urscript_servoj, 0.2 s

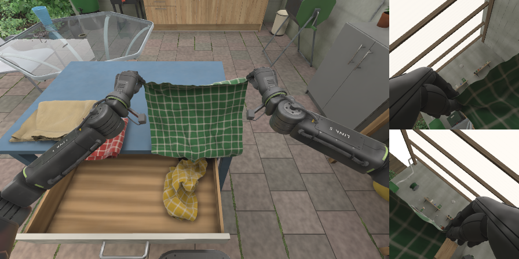R joints 52 56 -63 113 -25 -41 91, 630 -187 1033, 82 15 -55, 54 10 84, 0, tips 12 39 105, 18 44 106, 4 38 105, -10 39 103, -23 40 92. L joints 32 46 -39 115 -18 -39 68, 619 178 1027, 82 -15 -55, -54 9 -83, 0, tips 10 -37 105, 19 -41 105, 3 -43 107, -10 -38 102, -23 -40 92. Torso joints 698. Base. Head 0 50. Camera 131 0 1363, 64 0 -77, 0 -100 0
servoj([0.9022, 0.9692, -1.1000, 1.9695, -0.4289, -0.7181, 1.5842]) # right
rq_move(255) # right
set_thumb([0.012, 0.039, 0.105]) # right
set_index([0.018, 0.044, 0.106]) # right
set_middle([0.004, 0.038, 0.105]) # right
set_ring([-0.010, 0.039, 0.103]) # right
set_little([-0.023, 0.040, 0.092]) # right
servoj([0.5658, 0.7996, -0.6853, 2.0133, -0.3089, -0.6745, 1.1955]) # left
rq_move(255) # left
set_thumb([0.010, -0.037, 0.105]) # left
set_index([0.019, -0.041, 0.105]) # left
set_middle([0.003, -0.043, 0.107]) # left
set_ring([-0.010, -0.038, 0.102]) # left
set_little([-0.023, -0.040, 0.092]) # left
set_torso([0.698])
set_base([0.000, 0.000, 0.0000])
set_head([-0.0002, 0.8713])

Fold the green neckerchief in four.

servoj([0.9059, 0.8888, -1.1053, 1.8460, -0.4633, -0.7020, 1.5932]) # right
set_thumb([0.015, 0.055, 0.098]) # right
set_index([0.017, 0.032, 0.101]) # right
set_middle([0.004, 0.034, 0.103]) # right
servoj([0.5912, 0.7236, -0.6964, 1.8971, -0.3635, -0.6494, 1.2011]) # left
set_thumb([0.014, -0.053, 0.098]) # left
set_index([0.016, -0.031, 0.101]) # left
set_middle([0.003, -0.037, 0.103]) # left
set_ring([-0.010, -0.039, 0.102]) # left
set_little([-0.023, -0.040, 0.091]) # left
set_head([-0.0032, 0.8713])
